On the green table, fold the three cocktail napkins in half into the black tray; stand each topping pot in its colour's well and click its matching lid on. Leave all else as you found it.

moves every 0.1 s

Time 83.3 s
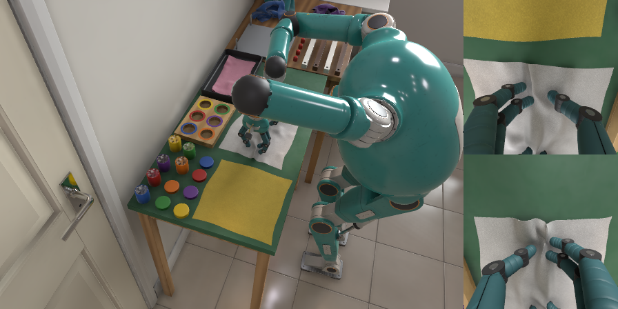C550 R537748505498600501592502461017t500484645i512522648m488515646e558695576 L521748471498600500408498540027t500519646i512469648m488482647e513643414

R496503502501500503500 L492503502502500504500
R496503502501500503500 L492503502
R497503502501500503500 L494504502501500503500
R497503502 L493503502
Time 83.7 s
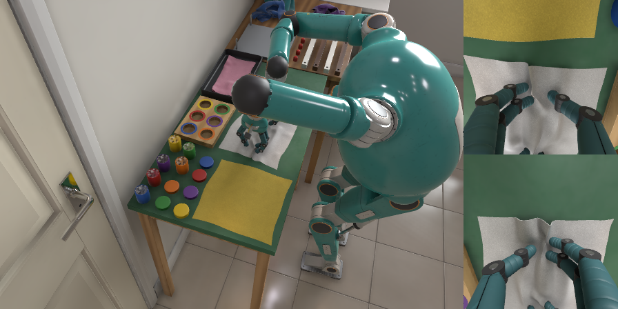C550 R536748505495600502592505461017t500484645i512521648m488515646e558694576 L520748472495600501408495540024t500519646i512473648m488482647e513643414

R497503502500500502500 L494503502
L496503501501500502500
L497503501
hold
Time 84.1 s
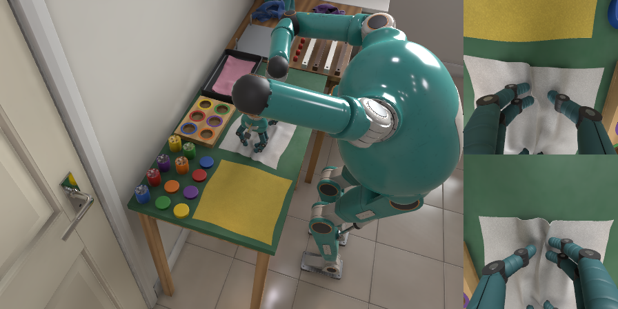C550 R536748505494600502592506461016t500484645i512520647m488515646e558694576 L519748472494600501408494540024t500519646i512475647m488482647e513643414

hold
R498503501499500497500 L497504501500500497500
R498503501498500493500 L497504501498500493500
R498503501497500492500 L497504501498500492500
